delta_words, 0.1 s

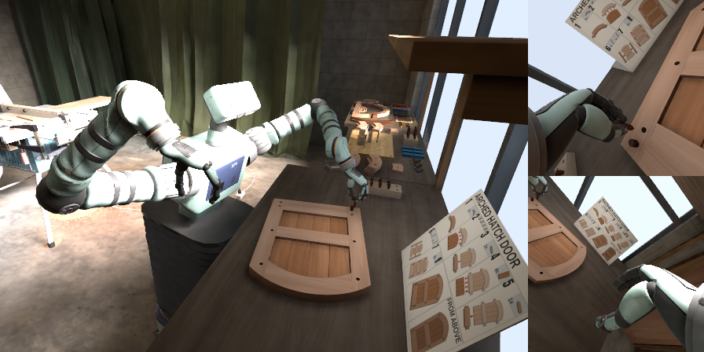R -130 295 535, 0 100 0, 96 0 -28, 59, tips 12 3 104, 18 75 105, 3 75 105. L 344 545 966, 1 100 0, -84 1 53, 4, tips 12 -30 104, 20 -44 105, 5 -50 105. Base. Camera 641, 1 43 90, 100 -1 0

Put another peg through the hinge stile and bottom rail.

R right 0 close 1t500499500 L left 6 down 9 near 5 cw 1 close 4t500491497i499504498m500506498 B500500500
